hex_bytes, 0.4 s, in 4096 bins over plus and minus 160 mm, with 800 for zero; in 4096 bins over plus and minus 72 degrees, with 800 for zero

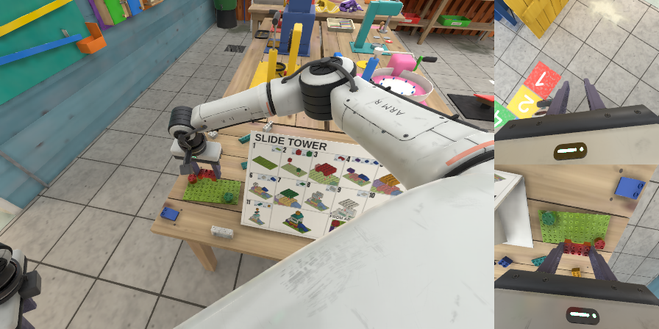R -133 538 411, 3 98 21, -98 -1 18, 63. L -457 523 18, -34 92 -20, -52 0 86, 37. Base. Head -29 50. Camera 612, 0 77 64, 100 0 0

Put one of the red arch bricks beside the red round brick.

87C81C8A77EE7FD79996E800800800800800800B58800800800800800
